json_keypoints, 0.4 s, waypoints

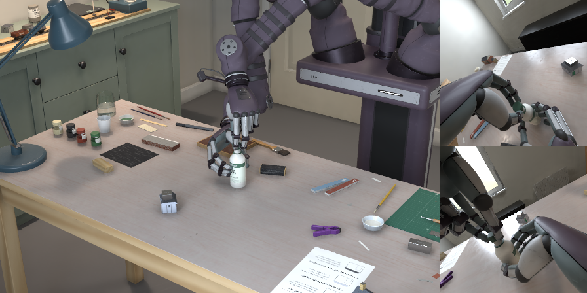R 683 -98 57, 42 80 -43, 89 -46 1, 34, tips 15 15 139, 21 64 141, 4 64 140, -13 61 136, -27 60 121. L 682 -95 126, 4 2 -100, -63 -78 -4, 14, tips 15 -27 139, 23 -57 140, 6 -56 140, -9 -36 58, -23 -36 52. Camera 2007 874 889, -72 -55 -43, -61 79 -2
{"right": {"points": [632.1, -193.8, 109.6, 658.5, -85.6, 57.3, 706.7, -110.9, 57.6], "thumb": [15.2, 14.8, 139.3], "index": [21.0, 64.2, 140.8], "middle": [3.5, 64.1, 140.5], "ring": [-12.6, 60.9, 136.2], "little": [-27.4, 60.1, 120.7]}, "left": {"points": [677.2, -97.9, 246.4, 671.1, -108.7, 125.8, 692.7, -82.0, 127.2], "thumb": [15.3, -27.5, 139.5], "index": [23.1, -57.2, 140.4], "middle": [5.7, -56.5, 139.9], "ring": [-8.8, -36.4, 57.9], "little": [-22.7, -36.0, 52.3]}}

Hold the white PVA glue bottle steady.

{"right": {"points": [631.0, -193.8, 104.5, 663.2, -89.2, 51.4, 698.7, -107.8, 51.4], "thumb": [11.8, 44.6, 131.6], "index": [19.6, 46.3, 135.2], "middle": [3.9, 52.0, 134.9], "ring": [-12.5, 57.4, 134.4]}, "left": {"points": [681.7, -95.7, 240.6, 676.0, -102.4, 120.5, 688.6, -86.8, 120.7], "thumb": [17.8, -56.9, 129.2], "index": [20.2, -40.4, 133.2], "middle": [5.9, -41.6, 133.2], "ring": [-8.8, -36.5, 57.9], "little": [-22.6, -36.0, 52.2]}}
